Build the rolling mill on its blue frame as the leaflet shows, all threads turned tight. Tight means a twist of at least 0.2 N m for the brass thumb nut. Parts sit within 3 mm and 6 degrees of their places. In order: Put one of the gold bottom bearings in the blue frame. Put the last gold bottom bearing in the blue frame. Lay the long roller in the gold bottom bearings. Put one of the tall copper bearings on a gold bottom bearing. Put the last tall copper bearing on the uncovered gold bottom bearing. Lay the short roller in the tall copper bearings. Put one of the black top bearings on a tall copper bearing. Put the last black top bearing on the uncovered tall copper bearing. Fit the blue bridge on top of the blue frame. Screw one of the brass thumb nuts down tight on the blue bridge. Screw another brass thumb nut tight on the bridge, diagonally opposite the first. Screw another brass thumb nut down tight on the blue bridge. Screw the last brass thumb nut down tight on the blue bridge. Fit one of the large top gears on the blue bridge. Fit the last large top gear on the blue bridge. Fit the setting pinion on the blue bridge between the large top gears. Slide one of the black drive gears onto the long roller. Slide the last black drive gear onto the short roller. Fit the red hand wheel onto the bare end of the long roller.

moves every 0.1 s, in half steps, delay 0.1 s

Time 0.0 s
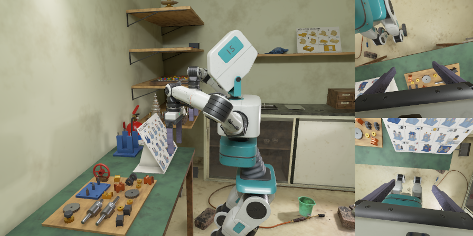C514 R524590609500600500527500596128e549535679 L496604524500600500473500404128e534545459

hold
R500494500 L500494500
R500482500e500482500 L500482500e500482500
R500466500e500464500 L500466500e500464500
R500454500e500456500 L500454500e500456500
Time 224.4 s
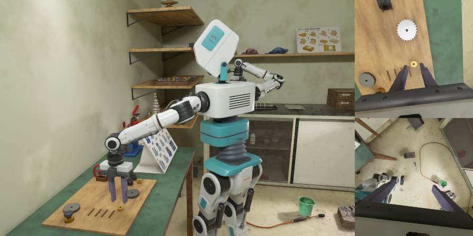C514 R613583717500600500581500558128e675549692 L436650489500600500596500473042e505555497

hold
hold
hold
hold
L500520500
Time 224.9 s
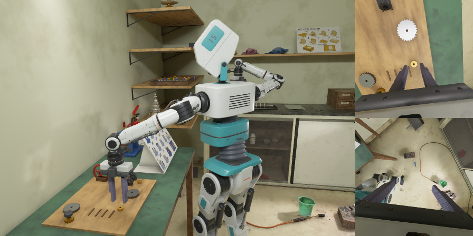C514 R613583717500600500581500558128e675549692 L436650490500600500596500473042e505555497

L502542500502502500500
L500546500
L498538500
L500522502
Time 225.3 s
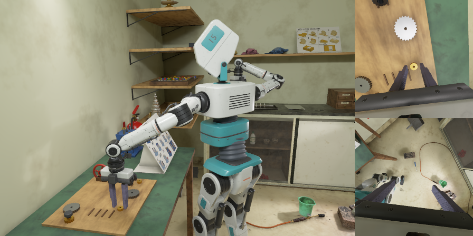C514 R613583717500600500581500558128e675549692 L436658490500600501596500472042e503558497

hold
L500500500
L500500498500500502460
L500500498500500500460
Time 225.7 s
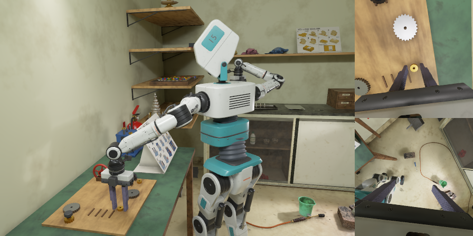C514 R613583717500600500581500558128e675549692 L436660490500600501596501472042e503559497

L502500500500500500460
hold
L500500500500500500474
Le500504500
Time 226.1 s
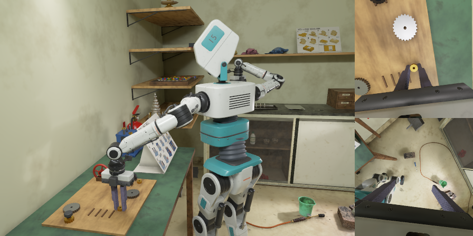C514 R613583717500600500581500558128e675549692 L436660490500600501596501472026e503559497

hold
hold
hold
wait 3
L500478500
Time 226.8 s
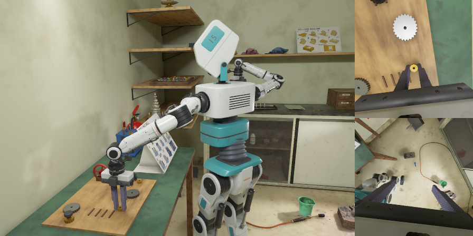C514 R613583717500600500581500558128e675549692 L436660490500600501596500472026e503560497

L500454506500498500500
L494446534500494500500e508474500
L487446566500490500500e500474502
L481444590500486500500e488468506
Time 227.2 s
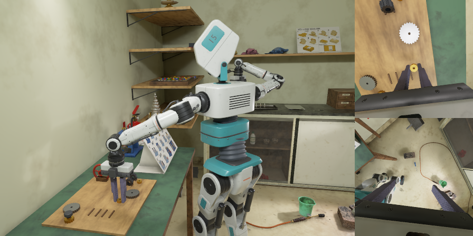C514 R613583717500600500581500558128e675549692 L434649497499600500597501476026e504554497

L479444606500482500500e480472508
L477450612500482498500
L475456614502482500500
L473462616502482500500
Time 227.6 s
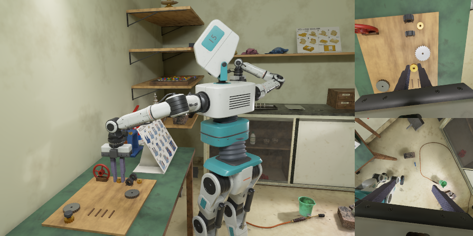C514 R613583717500600500581500558128e675549692 L430639518500600499599500488026e500549498

L473466618502482500500e442502520
L471468618502482500500e436510523
L471468618502482500500e432510529
L473468618500482500500e426514537
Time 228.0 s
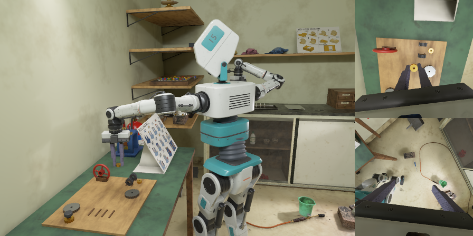C514 R613583717500600500581500558128e675549692 L424631544500600500600500501026e487548503

L473468618500482500500e424520543
L471468618500482500500e422524551
L471468618500480500500e419532561
L471472618500480502500e421538571
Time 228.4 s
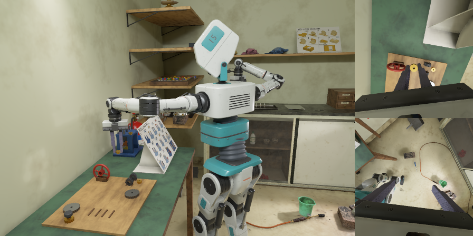C514 R613583717500600500581500558128e675549692 L417623574500600500598500517026e465554517

L471474618500482502500
L471478618500482500500
L471480620502482502500
L471484622502482502500
